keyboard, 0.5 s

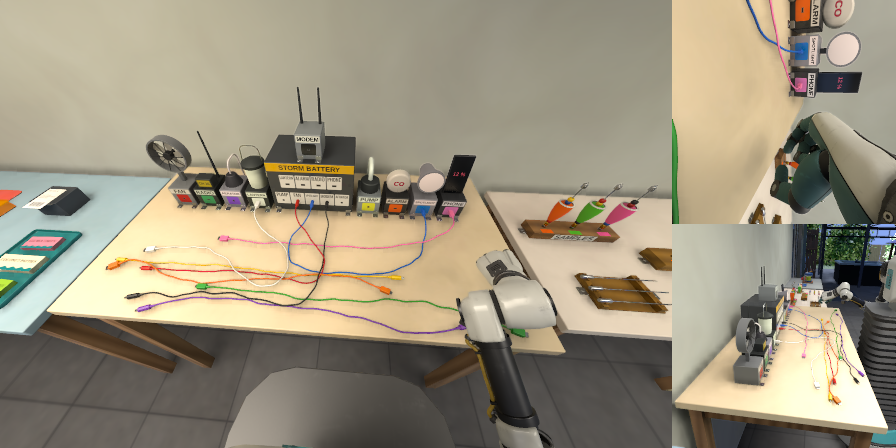R 419 516 289, 71 68 16, -22 0 97, 8, tips 17 31 107, 18 63 108, 7 43 74, -10 40 66, -21 39 59. Base. Camera 583, 0 74 68, 100 1 0

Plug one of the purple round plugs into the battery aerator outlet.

> a1 r1 s1 x1 B -52 45 0.1
